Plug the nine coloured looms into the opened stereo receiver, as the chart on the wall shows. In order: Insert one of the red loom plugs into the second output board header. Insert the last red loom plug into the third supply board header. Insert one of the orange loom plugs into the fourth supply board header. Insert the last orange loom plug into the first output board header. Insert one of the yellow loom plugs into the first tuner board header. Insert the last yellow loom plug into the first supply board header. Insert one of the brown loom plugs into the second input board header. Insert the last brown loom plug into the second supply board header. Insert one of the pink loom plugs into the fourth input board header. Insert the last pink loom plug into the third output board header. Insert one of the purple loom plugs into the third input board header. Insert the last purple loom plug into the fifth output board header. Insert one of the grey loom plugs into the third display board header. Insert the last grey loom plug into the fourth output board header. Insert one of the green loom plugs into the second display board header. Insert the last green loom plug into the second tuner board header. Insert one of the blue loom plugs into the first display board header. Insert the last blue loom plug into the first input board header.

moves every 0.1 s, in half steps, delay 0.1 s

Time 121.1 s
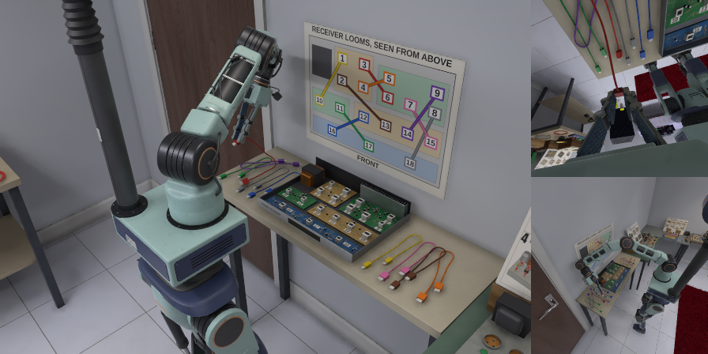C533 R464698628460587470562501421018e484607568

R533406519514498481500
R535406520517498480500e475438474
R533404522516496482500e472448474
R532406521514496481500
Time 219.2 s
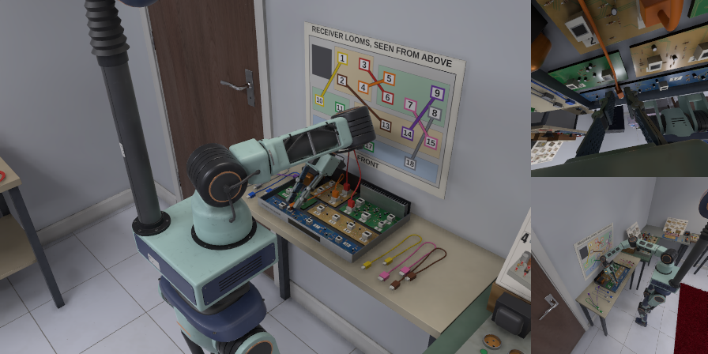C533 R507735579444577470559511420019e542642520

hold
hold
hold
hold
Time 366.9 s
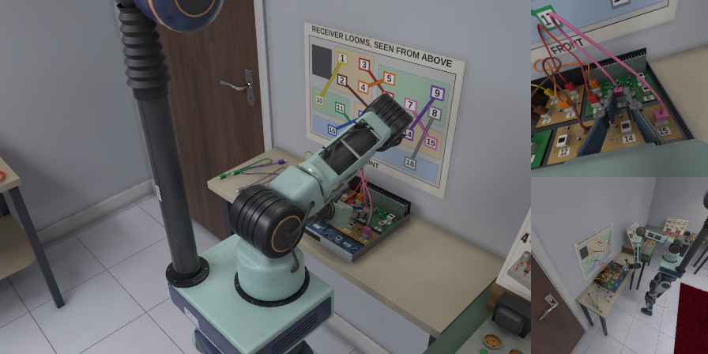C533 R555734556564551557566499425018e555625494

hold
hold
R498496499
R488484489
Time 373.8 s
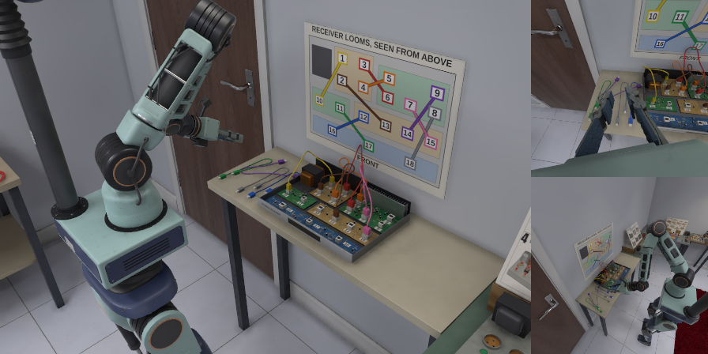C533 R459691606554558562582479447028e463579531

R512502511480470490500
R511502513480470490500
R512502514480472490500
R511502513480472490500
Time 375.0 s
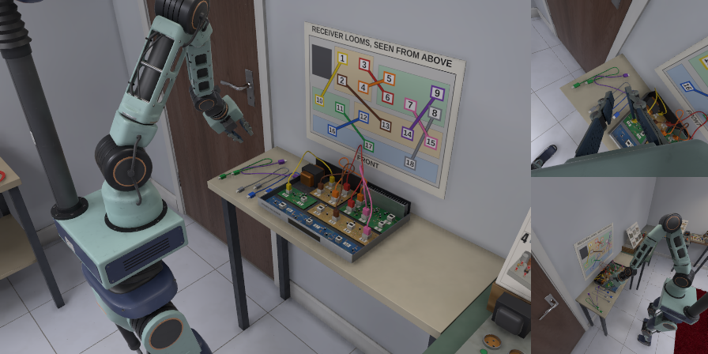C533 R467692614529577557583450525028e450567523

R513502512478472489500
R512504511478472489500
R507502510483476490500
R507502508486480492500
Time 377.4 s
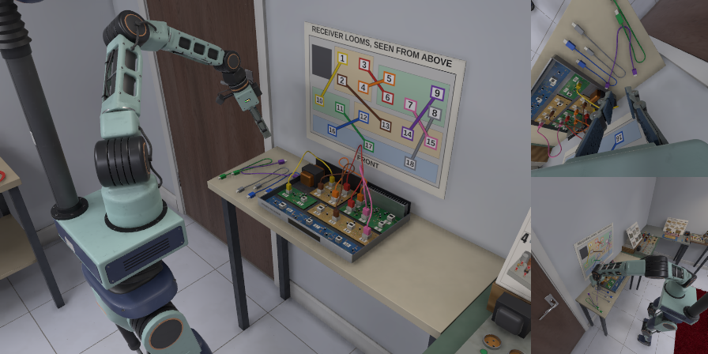C533 R484698632535593512477497597028e404593570

R528574560507496463500e441624546
R526572556510498465500e444632536
R524568552511500468500
R519554541509500474500
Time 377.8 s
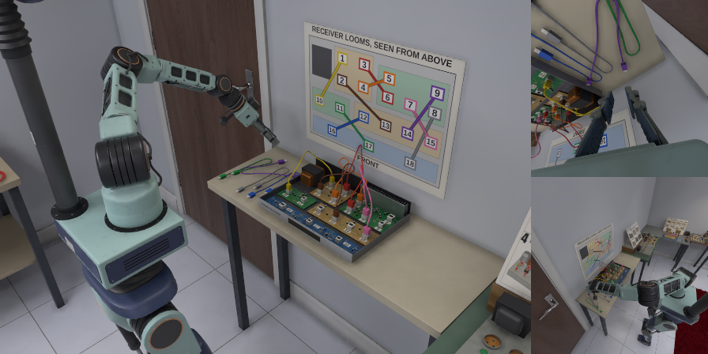C533 R490716646559579516472501596028e393619580

R513538529509500481500
R507518515505500489500
R501506506
hold
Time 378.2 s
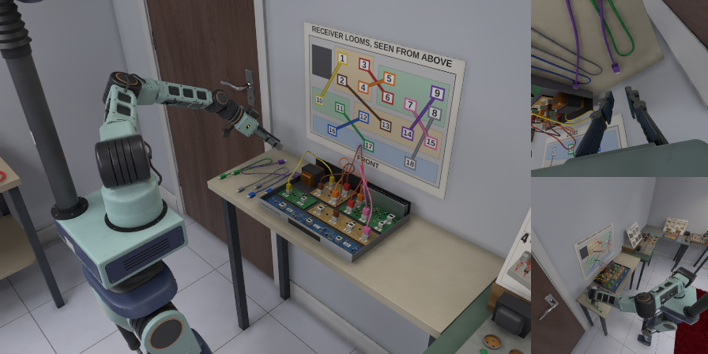C533 R492722651568571519473501596028e388637582

hold
hold
hold
R504520501500498500500
R508542503500496500500
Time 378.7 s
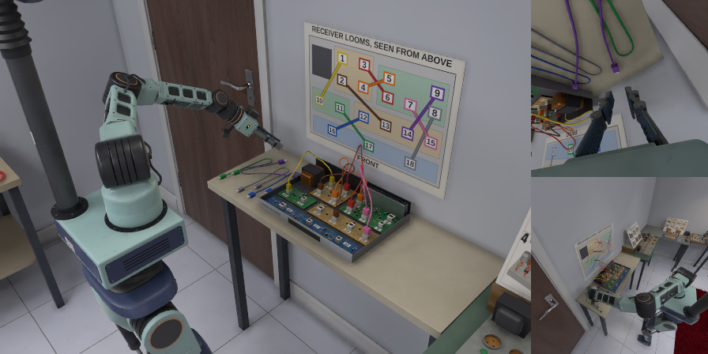C533 R492723652568571519472500596028e388637582

R508552503500496500500
R503552502
R502542501
R502528501
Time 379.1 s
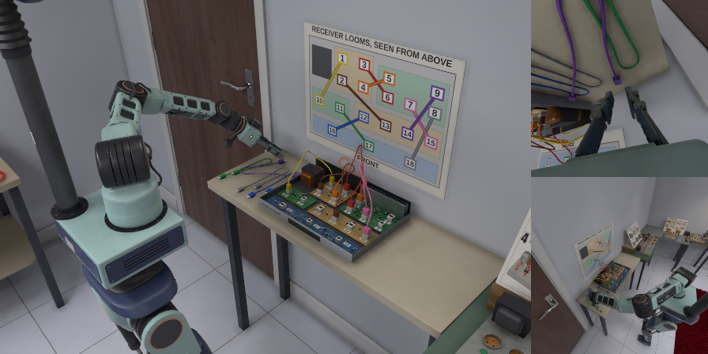C533 R494734652568571520471501596028e391644583

R500514500
hold
hold
hold
hold
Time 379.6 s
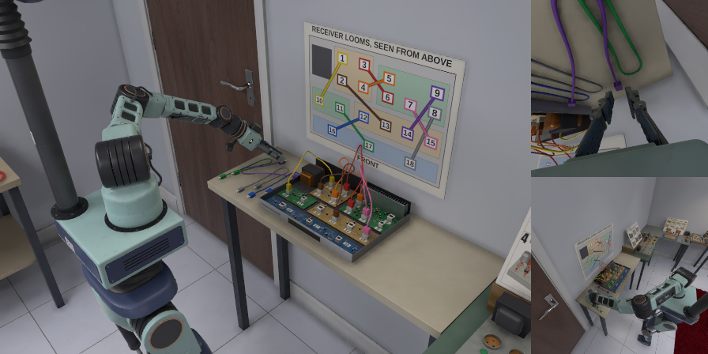C533 R494736652568571521470500596028e392647583

R502508501
R504516501
R504518501
R502514501
R500508500
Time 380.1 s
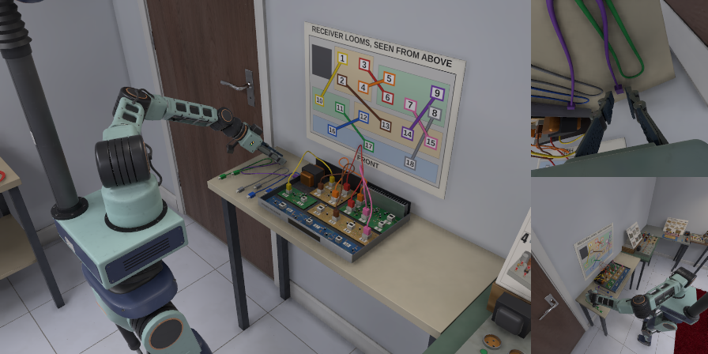C533 R494739652567571521470500596028e393649583

hold
hold
R500500500500500500472
hold
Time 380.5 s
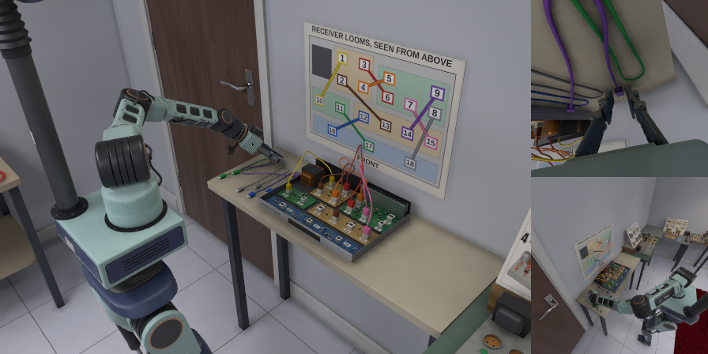C533 R494740652568571521470500596028e393650583

hold
hold
hold
hold
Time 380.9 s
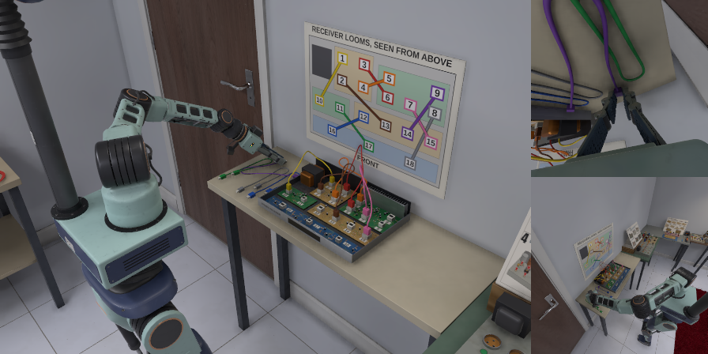C533 R494740652568571521470500596015e393650583

hold
hold
R500472500
R500442500
R497424498503508502500
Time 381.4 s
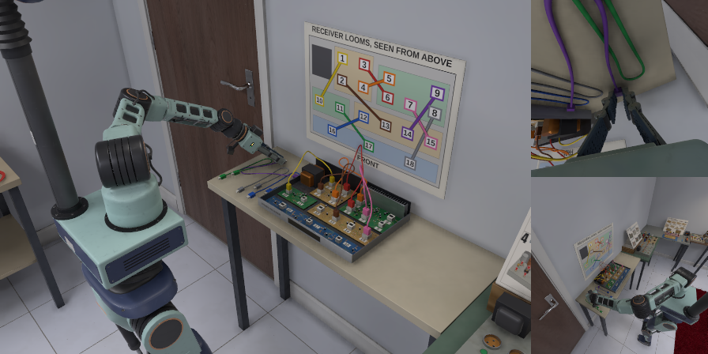C533 R495738652568571521470500595015e392648583

R498422493506518505500
R497432490509526504500
R497446488511532505500
R495456486511534505500
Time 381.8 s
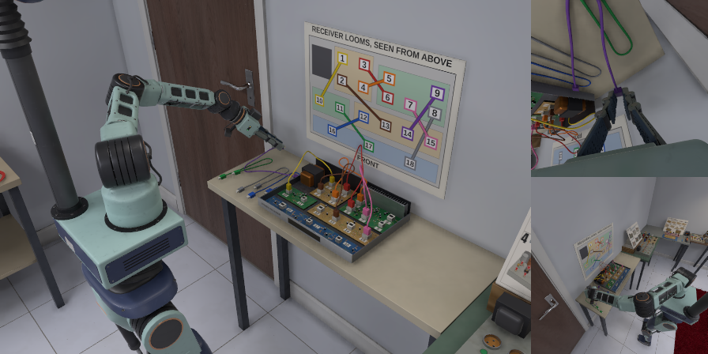C533 R494722651568572517481495598015e390638583

R495456486511534505500
R497456488512532507500
R497456488512532507500
R496458485511534508500
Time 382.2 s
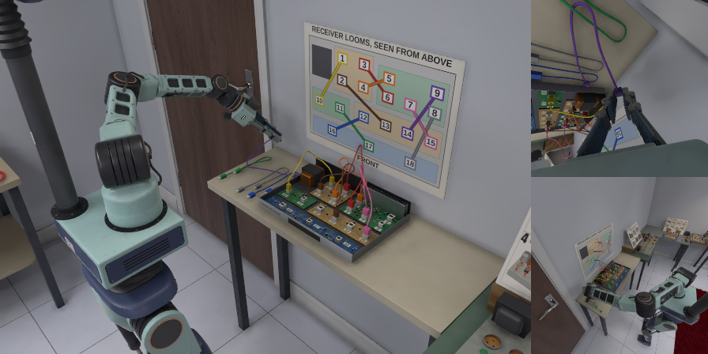C533 R493712648567574506507485599015e389636582

R495458486511534508500
R497456488512534507500
R497456488512534507500
R495456486512534507500
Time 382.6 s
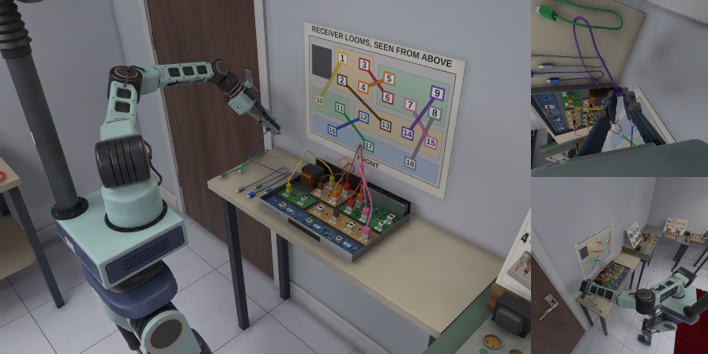C533 R492703645563578497533477592015e392632583

R495458486511534508500
R495456486511534508500
R498456486512532507500
R495456486512532507500
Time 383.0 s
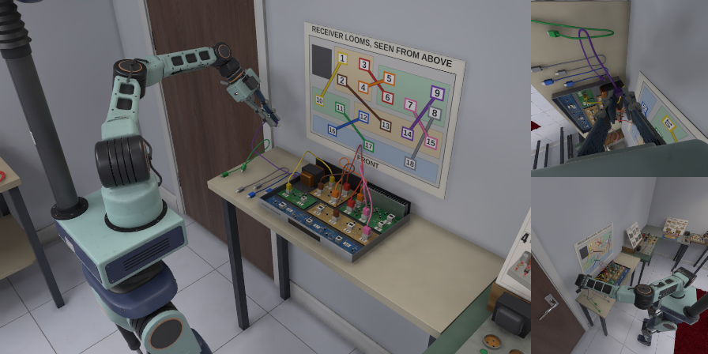C533 R491693642557582488556472578015e396628583

R494456488512534507500
R495458486511534508500
R495456486511534508500
R497454488512534507500
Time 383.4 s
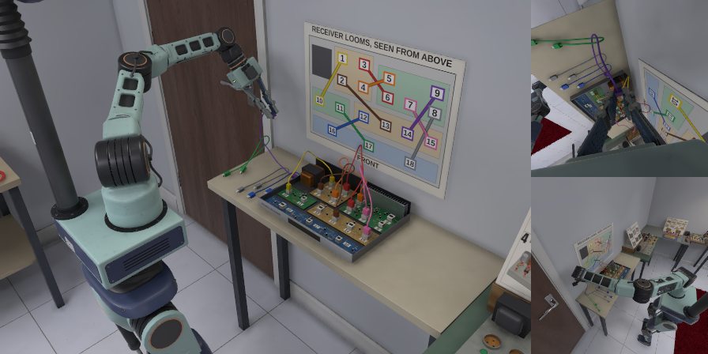C533 R489684639549586483575469559015e401623582

R495458486512532507500
R495456486511534508500
R494456488511534508500
R497456488512534507500
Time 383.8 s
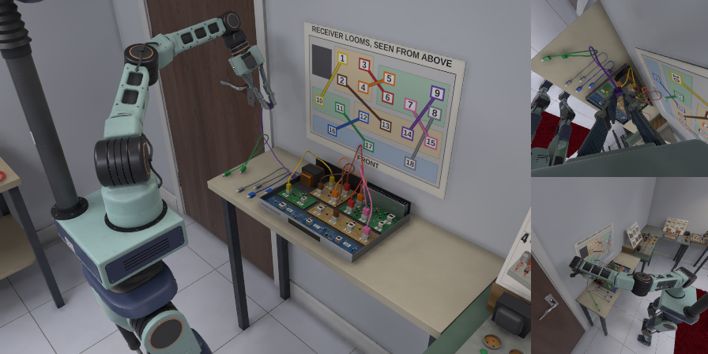C533 R488674636539590480588469535015e407617581

R495458486512534507500
R494456488512532507500
R497456488511532508500
R497456488511532508500
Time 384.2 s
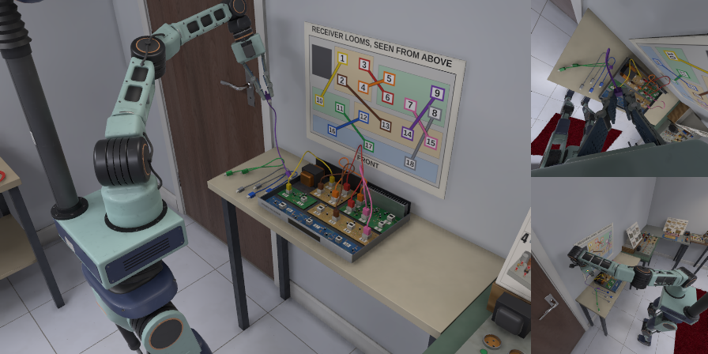C533 R487665634531593480595471511015e413612580

R495458486512534507500
R494456488514534508500
R494456488512534507500
R495456486511534508500
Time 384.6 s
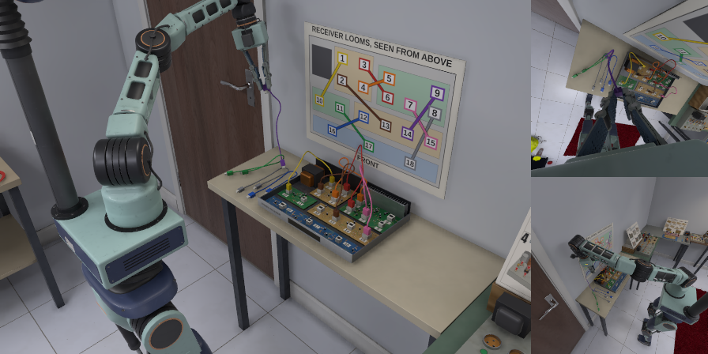C533 R486655631520597483596477482015e418606577

R494456488511532508500
R495456489514534508500
R495456486512534507500
R495456486512532507500
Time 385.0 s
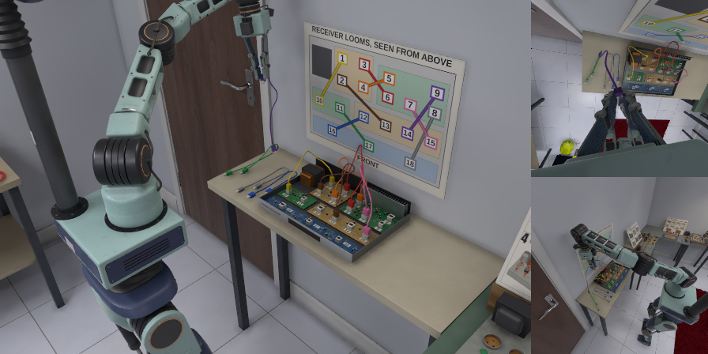C533 R485645628510599488589486456015e422600574

R495456489512532507500
R495458489511532508500
R495462489510530507500
R496470492509522504500
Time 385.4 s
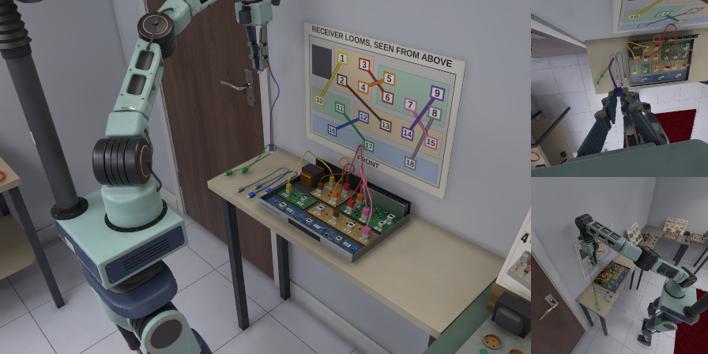C533 R484635626503600496576495435015e424595570

R496480495506514502500
R498490499502508501500
R500498500
hold
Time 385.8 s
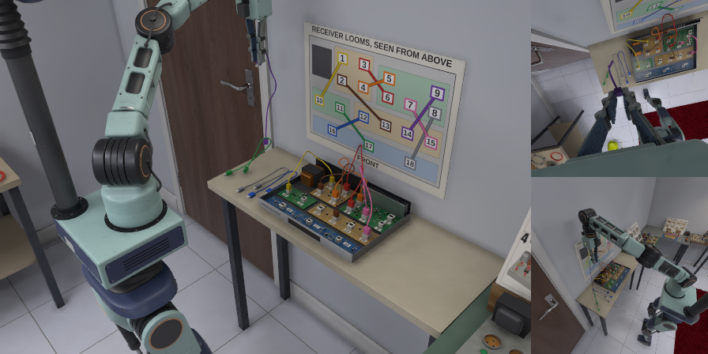C533 R483631624500600500567500426015e423592568

hold
hold
hold
hold
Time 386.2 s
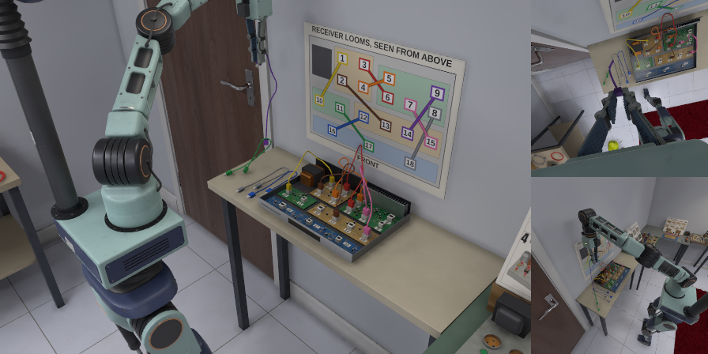C533 R483631624500600500567500426015e423592568

hold
hold
hold
R490512510
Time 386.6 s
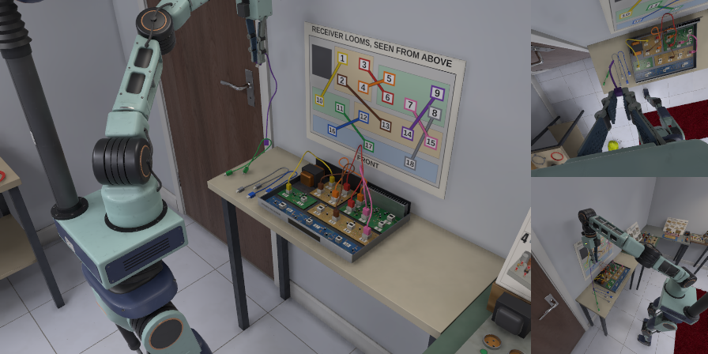C533 R483631624500600500567500426015e423592568

R481526519
R476532522
R476530522
R478530524
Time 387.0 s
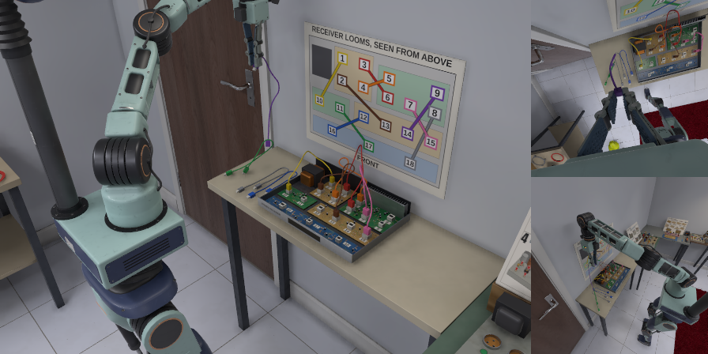C533 R480635628500600500567500426015e420593570

R478530524
R476530522
R477530521
R479530522
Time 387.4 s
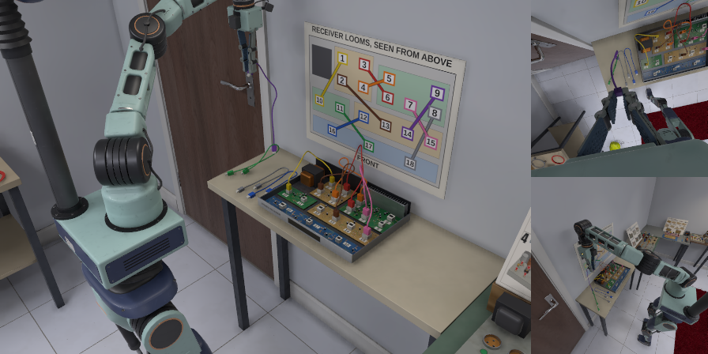C533 R475642632500600500567499426015e416596572

R478530524
R476530522
R477530521
R480526520502500501500
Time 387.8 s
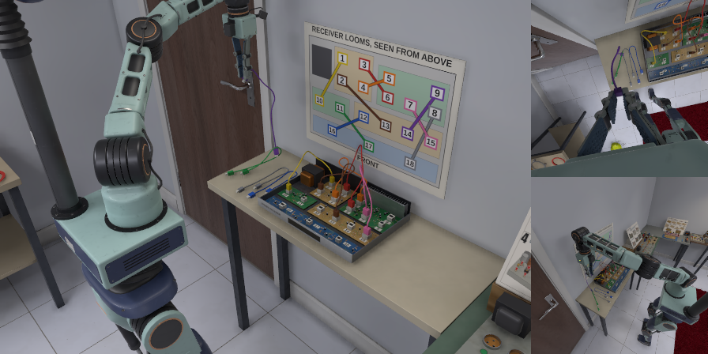C533 R470649637500600500567499426015e413599574

R485522517
R491512509
hold
hold
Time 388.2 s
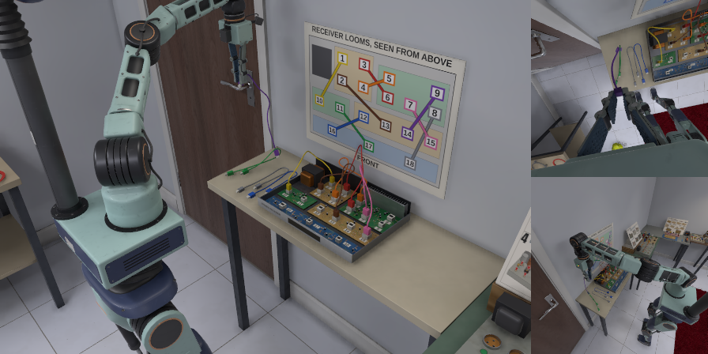C533 R467653641500600500567500426015e411601575

R500500500
hold
hold
hold
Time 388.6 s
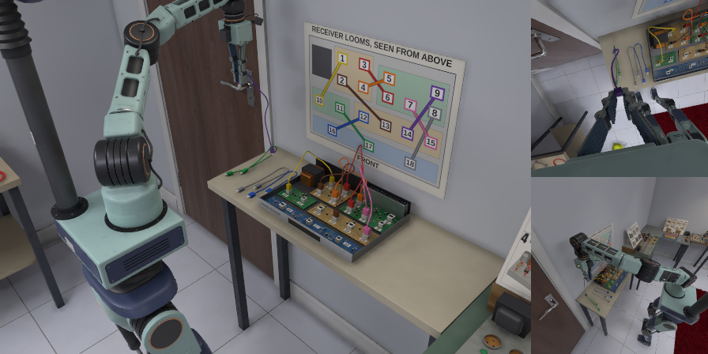C533 R466653641500600500567500426015e411601575

hold
hold
hold
hold
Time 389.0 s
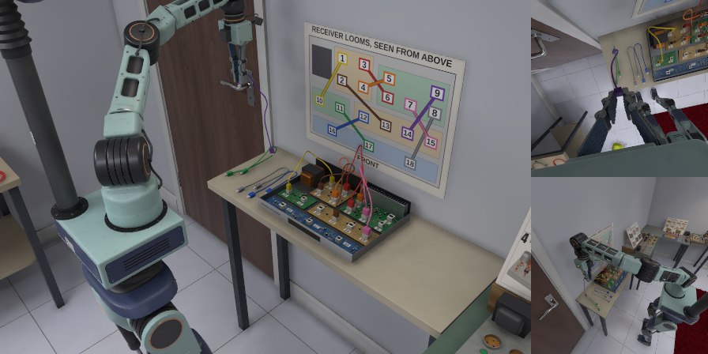C533 R466653641500600500567500426015e411601575

R511512505
R521526513
R525532516
R524530515
